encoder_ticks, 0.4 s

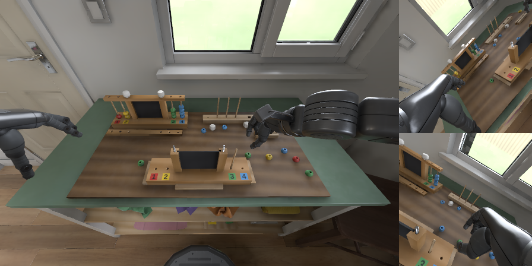R joints 134 58 -118 131 68 -59 83, 458 -165 147, 3 19 -98, 100 4 4, 19, tips 15 23 125, 15 70 125, 7 43 74, -10 40 66, -21 39 60. L joints 111 94 -67 133 97 -82 27, 355 333 223, 0 0 -100, -97 26 0, 96, tips 15 12 123, 21 -106 124, 4 -106 125, -13 -107 122, -28 -104 102. Torso joints 185. Base. Head 0 37. Camera 158 1 488, 69 0 -72, 0 -100 0
3571,2706,709,3543,2821,1381,2993,19,15,23,125,15,70,125,7,43,74,-10,40,66,-21,39,60,3306,3113,1286,3560,3150,1112,2356,96,15,12,123,21,-106,124,4,-106,125,-13,-107,122,-28,-104,102,185,0,0,2048,2047,2470

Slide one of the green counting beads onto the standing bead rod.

3481,2782,678,3418,2997,1594,2578,19,15,23,125,15,71,125,7,43,74,-10,40,66,-20,38,59,3307,3112,1286,3560,3149,1112,2356,96,15,12,123,21,-106,124,4,-106,125,-13,-107,122,-28,-104,102,185,0,0,2048,2047,2470
